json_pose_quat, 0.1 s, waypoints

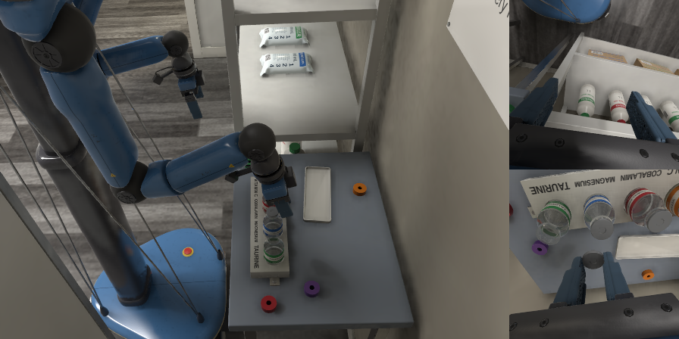R 456 -254 153, 26 1 -97, -2 100 1, 27. L 222 229 93, 15 0 -99, 0 100 0, 94. Base. Camera 390 -888 962, 0 68 -73, 100 -5 -4
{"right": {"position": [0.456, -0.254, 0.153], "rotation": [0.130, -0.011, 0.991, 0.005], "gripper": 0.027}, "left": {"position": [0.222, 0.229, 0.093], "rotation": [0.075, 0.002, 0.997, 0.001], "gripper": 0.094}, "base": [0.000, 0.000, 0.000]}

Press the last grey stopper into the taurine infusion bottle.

{"right": {"position": [0.444, -0.276, 0.150], "rotation": [0.128, -0.030, 0.991, 0.002], "gripper": 0.001}, "base": [-0.001, 0.000, 0.000]}
